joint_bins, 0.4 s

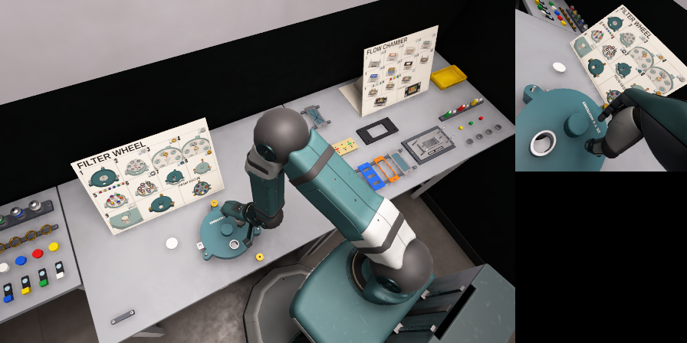R joints -12 59 132 -48 0, 443 99 932, 0 0 -100, 98 21 0, 23, tips 15 20 124, 15 74 125, 6 43 74. Torso joints 870. Base. Camera 178 338 1943, 31 -37 -88, -66 -75 9

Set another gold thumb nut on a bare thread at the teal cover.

116 149 167 68 128 62 128 128 128 128 128 128 128 128 128 128 128 128 128
